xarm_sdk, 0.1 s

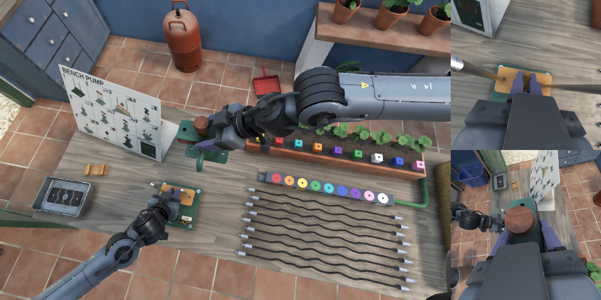R 456 -11 384, 29 67 -69, 92 -39 0, 60. L 389 141 89, 58 -25 -78, -40 -92 0, 15. Base. Camera 214 -12 880, 35 -8 -93, -21 -98 0
right.set_servo_cartesian([455.7, -11.1, 383.8, -179.7, -46.7, 66.5])
right.set_gripper_position(541)
left.set_servo_cartesian([389.2, 141.2, 88.8, -179.8, -38.8, -23.5])
left.set_gripper_position(134)
base.move(0.0, 0.0, 0.0)

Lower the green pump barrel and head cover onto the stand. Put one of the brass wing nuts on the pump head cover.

right.set_servo_cartesian([456.3, -12.0, 388.8, -179.6, -47.3, 66.5])
right.set_gripper_position(450)
left.set_servo_cartesian([390.2, 141.0, 88.8, -179.7, -38.9, -23.5])
left.set_gripper_position(306)
base.move(0.1, 0.2, 0.0)
